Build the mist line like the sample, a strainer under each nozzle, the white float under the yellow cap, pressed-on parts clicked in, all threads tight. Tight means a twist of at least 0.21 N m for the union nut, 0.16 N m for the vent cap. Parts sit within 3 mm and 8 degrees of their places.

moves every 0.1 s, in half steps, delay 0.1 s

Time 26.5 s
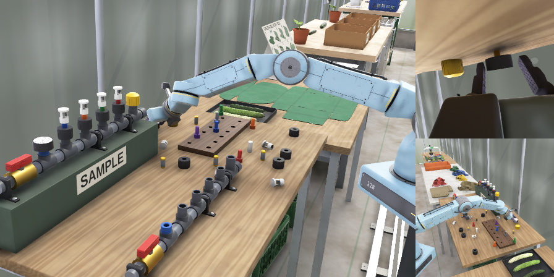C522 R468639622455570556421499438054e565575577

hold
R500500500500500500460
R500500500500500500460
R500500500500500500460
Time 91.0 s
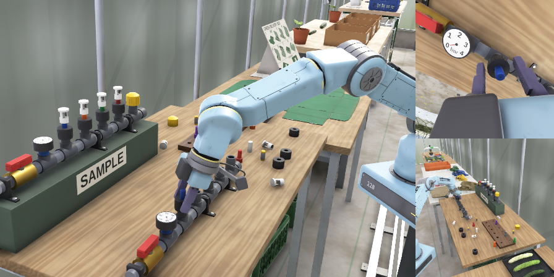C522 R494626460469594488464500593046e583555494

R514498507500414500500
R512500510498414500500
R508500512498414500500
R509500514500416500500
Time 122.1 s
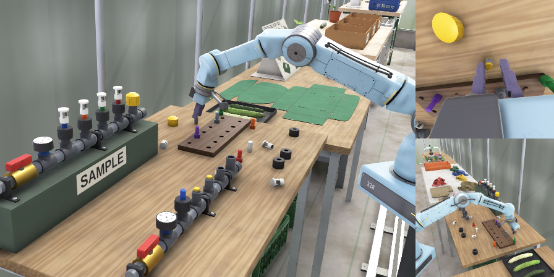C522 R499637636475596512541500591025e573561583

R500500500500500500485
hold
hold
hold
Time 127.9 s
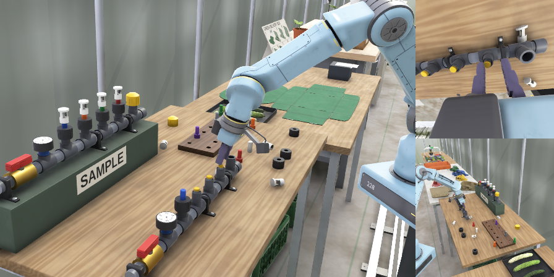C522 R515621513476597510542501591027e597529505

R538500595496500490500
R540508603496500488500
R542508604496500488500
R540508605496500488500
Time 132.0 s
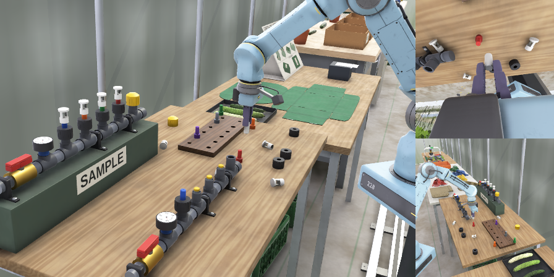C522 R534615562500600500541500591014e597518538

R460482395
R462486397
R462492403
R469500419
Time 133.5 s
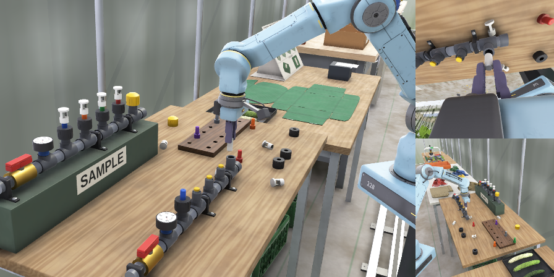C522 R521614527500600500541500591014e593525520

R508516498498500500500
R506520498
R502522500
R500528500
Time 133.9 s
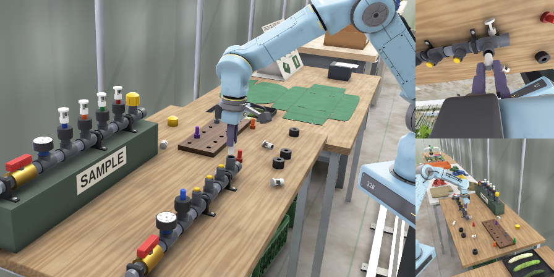C522 R522617527500600499541501591014e593526520

R500532500
R500530500
R500522500
R500512500
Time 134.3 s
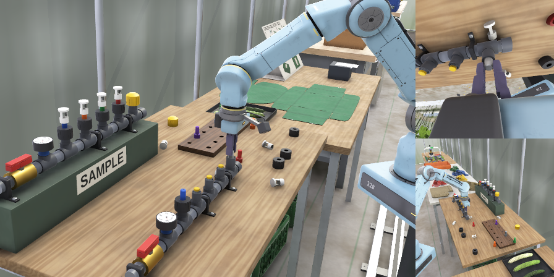C522 R522624527500600499541501591014e590528519

hold
hold
R502500500500500500510
hold
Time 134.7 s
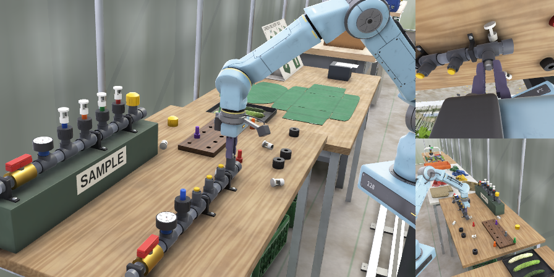C522 R522625527500600499541501591014e590529519

R500500500
hold
R500494500
R498482498
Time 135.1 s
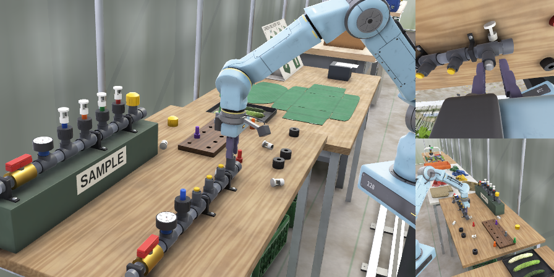C522 R522625527500600499541501591024e590529519

R503472514
R512470544
R519476579
R526490605
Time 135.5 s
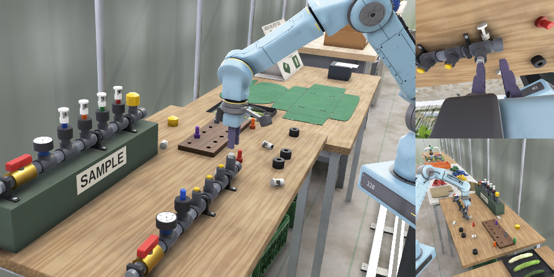C522 R523619533500600499541501591024e592526522

R528502615
R529506617
R529508617
R531508617
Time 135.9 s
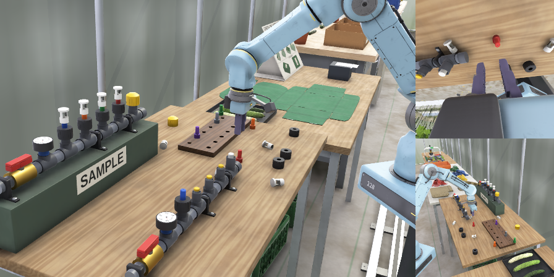C522 R530619558500600499541501591024e593522535

R531508617
R529508617
R528508615502502498500e492508554
R529508617e492512554
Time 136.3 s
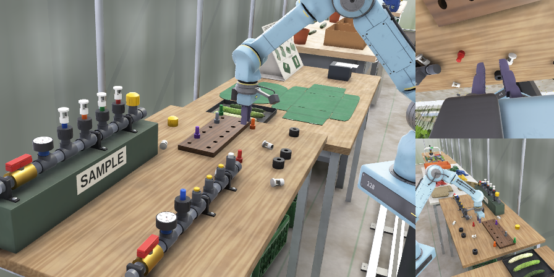C522 R537621584500600499541501591024e593521549

R528508615
R531508617
R528510615
R526516611
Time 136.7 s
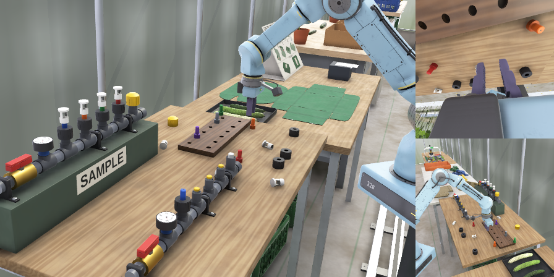C522 R543623610501600500542500591024e592524562

R526522599
R521526579
R512528552
R505528526
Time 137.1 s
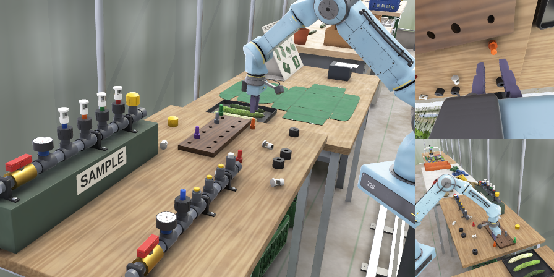C522 R549629631501600499542500591024e590531578

R502518506
hold
R500500500
hold
hold
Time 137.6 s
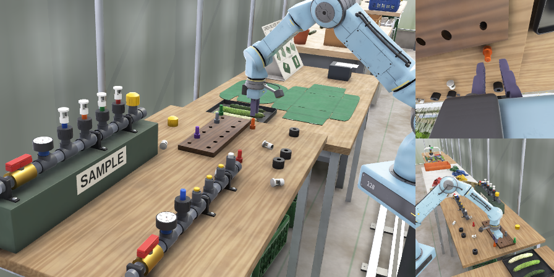C522 R549631632501600500542500591024e589532579

hold
R500508498502498502500
R500516496
R500526496
R500532498
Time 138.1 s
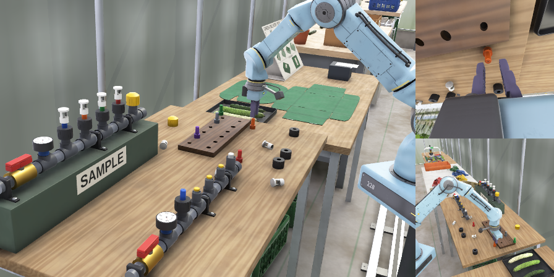C522 R549633631500600501541500591024e589533579

R500528502
R500518502
R500506502
hold
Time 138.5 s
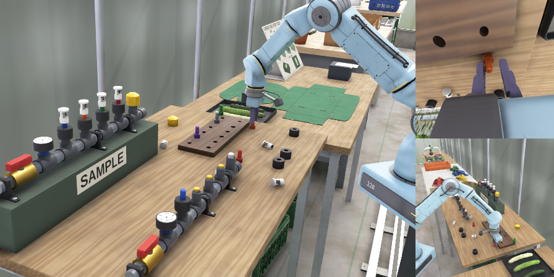C522 R549638631500600501541500591024e587535581

R500500500
hold
R500500500500500500486
hold
hold
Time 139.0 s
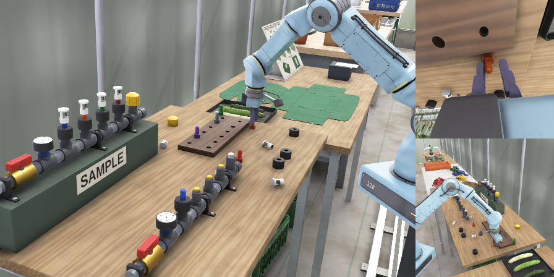C522 R549639631500600501541500591020e587535581

hold
R500498500500500500497
R500488500
R498474494
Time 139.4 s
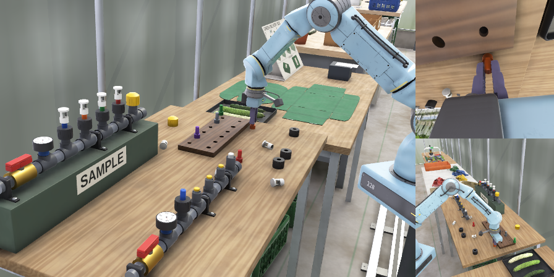C522 R549638631500600500541500591011e587535581

R489464468
R480462437
R471466411
R466474395
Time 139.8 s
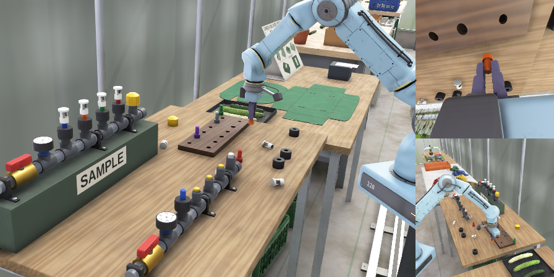C522 R545630619500600501541500591011e589529571

R464480389
R464482387
R464484387
R464484387
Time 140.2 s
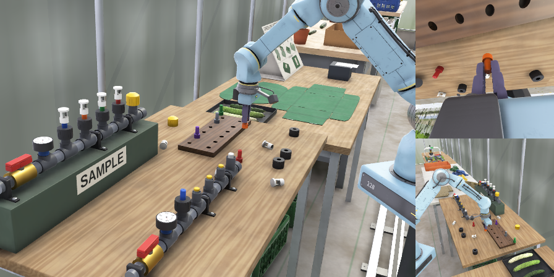C522 R538626597500600501541499591011e589526559

R464484389e499496428
R464482389
R464484387
R464484389
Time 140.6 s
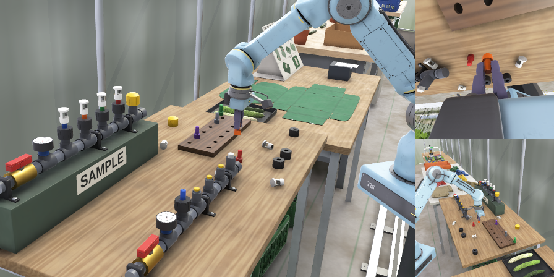C522 R528622570500600501541499591011e589524540

R464484387
R464484389
R464484387
R462484387
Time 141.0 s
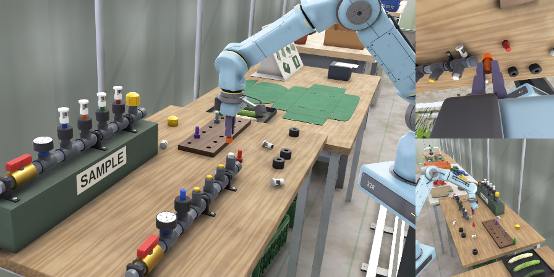C522 R521618548500600501541499591011e589526531

R464484389
R464484389
R464484387
R464484387
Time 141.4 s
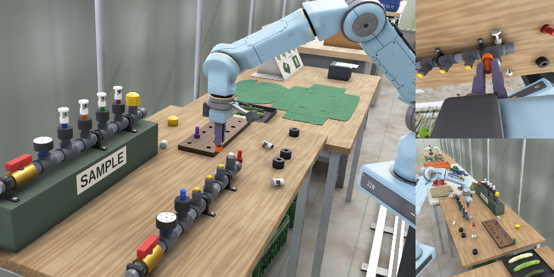C522 R513615523500600501541499591011e588531519

R464484389
R464486389
R464490389
R466494397
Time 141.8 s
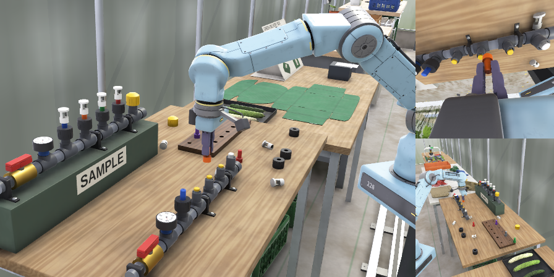C522 R504611498500600501541499591011e584540509

R471504415
R477516433498500500500
R487522462
R493520484
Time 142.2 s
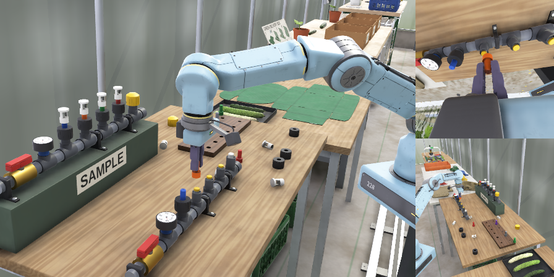C522 R499613481500600501541499591011e578555502

R498510496
hold
hold
hold
hold
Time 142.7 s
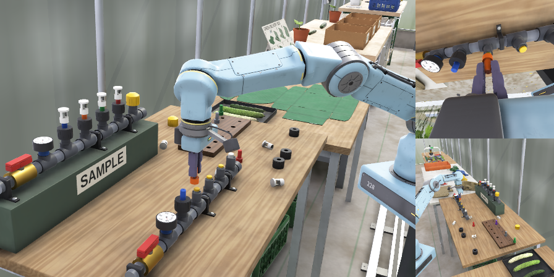C522 R498615480500600500541500591011e577558502

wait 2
R504506500
R508510498
R508510496
R504510498
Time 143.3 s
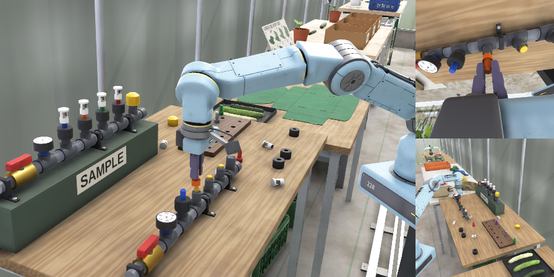C522 R499617480500600500541500591011e578557501

R502510500
R500512500
R500514498
R500514500
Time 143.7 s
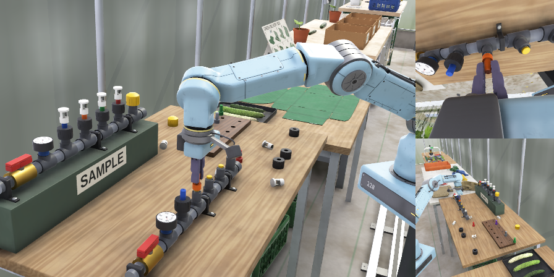C522 R500620480500600500541500591011e578557500

R500508500
R500502500
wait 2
R500500500500500500513
hold
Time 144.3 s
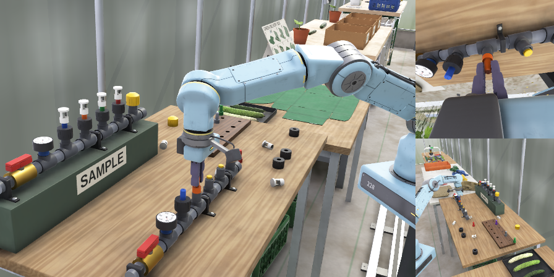C522 R500621480500600500541500591011e578557500

hold
hold
R500494500
R498484498
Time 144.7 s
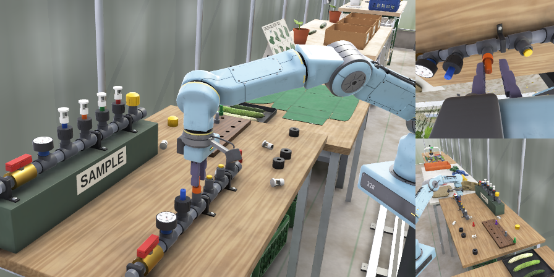C522 R500621480500600500541500591024e578557500

R498462500
R500438508
R505438538
R509462580
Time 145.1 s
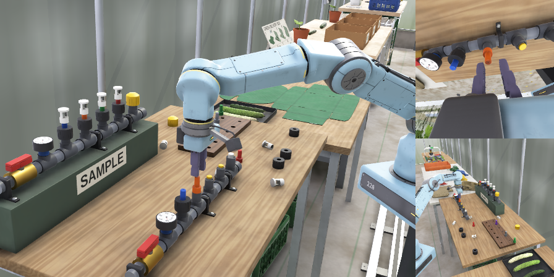C522 R499612480500600500541500591024e578555502

R512486608
R514500616e520442539
R514506616e514454540
R513510618
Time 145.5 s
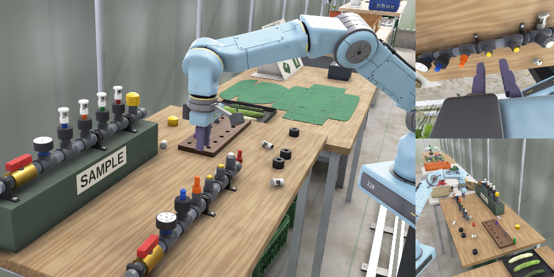C522 R503608504500600500541500591024e583540512

R515510620
R514510616
R514508616
R514510616
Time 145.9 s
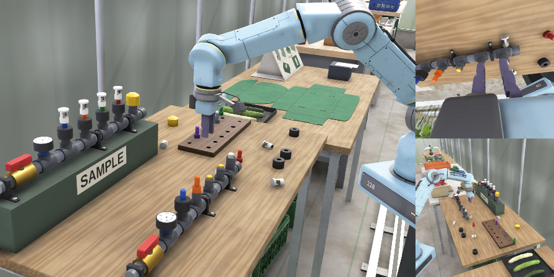C522 R506610530500600500541500591024e583534524

R514508616
R512510616
R513510618
R514510616
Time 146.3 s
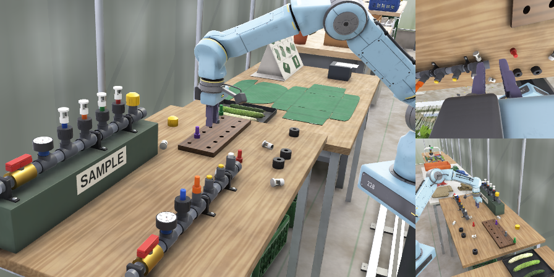C522 R509612553500600500541500591024e583532533

R514508616
R514508616
R512510616
R512510616
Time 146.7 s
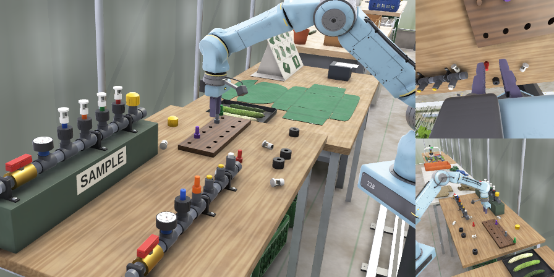C522 R513614581500600500541500591024e581533551

R514510616
R514510616
R515510618
R515510618e493536566
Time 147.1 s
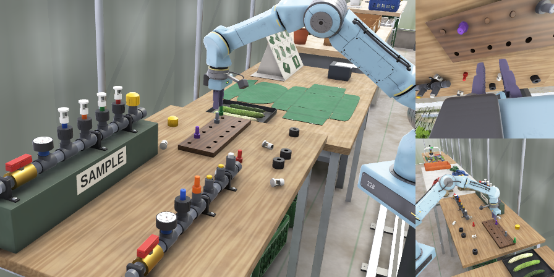C522 R516616607500600500541500591024e579538566

R514510614
R512510614
R514512614
R514518610
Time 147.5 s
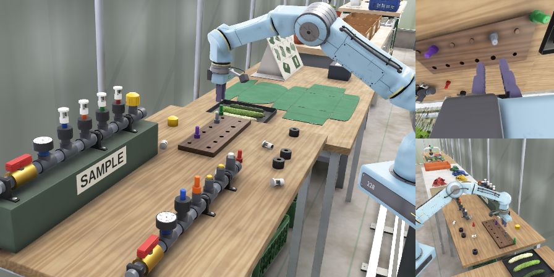C522 R519618630500600500541500591024e579546578

R512524596
R509530576
R506528550
R503526524
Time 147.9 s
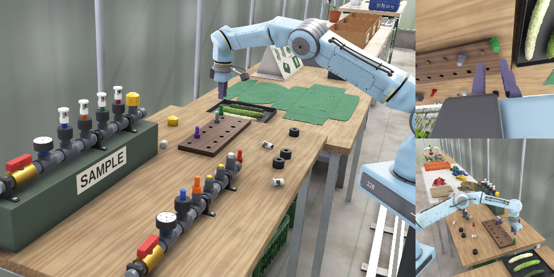C522 R522623650500600500541500591024e579559594

R500518506
R498508500
hold
hold
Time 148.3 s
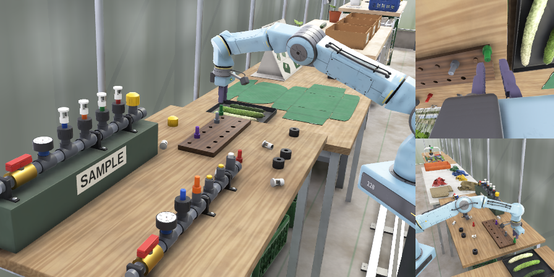C522 R522627654500600500541500591024e579563597

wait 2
R500506498
R500516496
R498528496
R498534500
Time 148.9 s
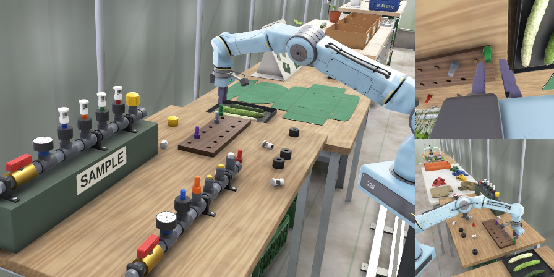C522 R522629653500600500541500591024e579563597

R500528502
R502518502
hold
hold
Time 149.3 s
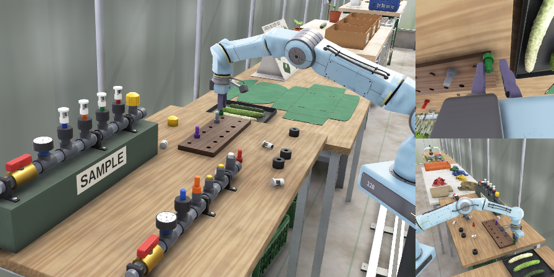C522 R522635653500600500541500591024e578565597

hold
R500500500500500500486
hold
hold
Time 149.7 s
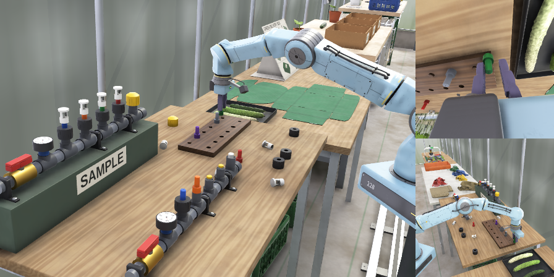C522 R522635653500600500541500591020e578565597

hold
R500494500500500500497
R500482500
R500458498
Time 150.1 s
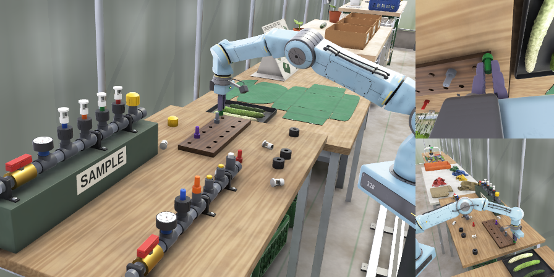C522 R522634653500600500541500591011e578565597

R500432494
R497414476
R496408452
R493422424
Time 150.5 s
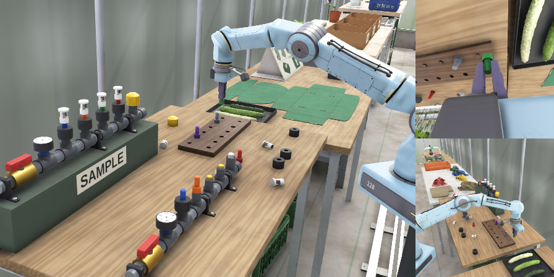C522 R522621651500600500541500591011e580559595

R490446402
R488472390
R490490384
R490498384
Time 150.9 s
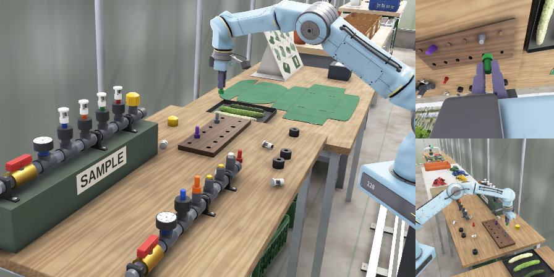C522 R519608631500600500541500591011e581543579

R487500382e503464418
R489500382
R489500382
R490500384
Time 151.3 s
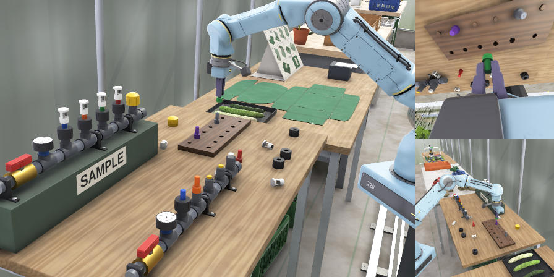C522 R517608605500600500541500591011e582534562

R487500382
R487500380
R490500384
R489500382
